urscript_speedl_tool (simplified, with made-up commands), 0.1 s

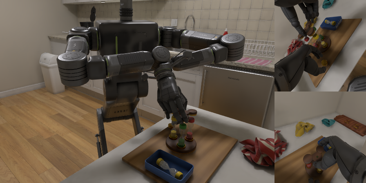R 157 319 628, 44 89 -9, -20 1 -98, 60, tips 15 9 124, 24 85 125, 7 83 125, -10 43 56, -22 42 51. L 144 405 755, 0 100 1, -40 -1 92, 37, tips 15 -20 125, 24 -72 125, 6 -73 125, -10 -41 66, -22 -40 60. Base. Camera 463, 0 35 94, 100 0 0

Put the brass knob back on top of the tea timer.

right: speedl(in_tool([-0.014, 0.003, 0.006, 0.09, -0.07, 0.09]), a=5)
right: rq_move(134)
right: set_thumb([0.000, 0.000, 0.000])
right: set_index([0.000, 0.000, 0.000])
right: set_middle([0.000, 0.000, 0.000])
right: set_ring([0.000, 0.000, 0.000])
right: set_little([0.000, 0.000, 0.000])
left: speedl(in_tool([0.005, 0.002, 0.075, 0.04, 0.02, 0.00]), a=5)
left: rq_move(155)
left: set_thumb([0.000, 0.000, 0.000])
left: set_index([0.000, 0.000, 0.000])
left: set_middle([0.000, 0.000, 0.000])
left: set_ring([0.000, 0.000, 0.000])
left: set_little([0.000, 0.000, 0.000])
set_base([0.000, 0.000, 0.00])
